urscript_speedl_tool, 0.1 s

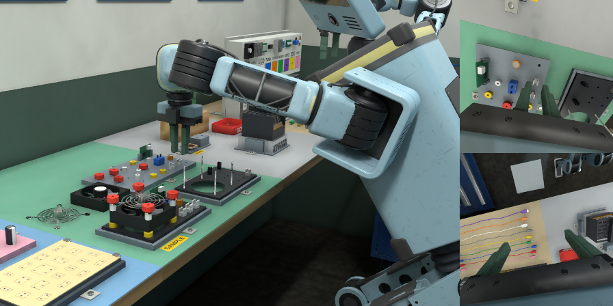R 336 196 1870, 0 100 0, -46 0 -89, 110. L -116 411 1420, 1 100 -1, 89 -1 -46, 21. Base. Camera 470, 1 28 96, 100 -4 0

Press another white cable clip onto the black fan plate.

speedl(in_tool([0.000, 0.000, 0.000, 0.00, 0.00, 0.00]), a=5) # right
rq_move(0) # right
speedl(in_tool([-0.003, 0.000, 0.014, 0.00, 0.00, 0.00]), a=5) # left
rq_move(206) # left
set_base([0.000, 0.000, 0.00])
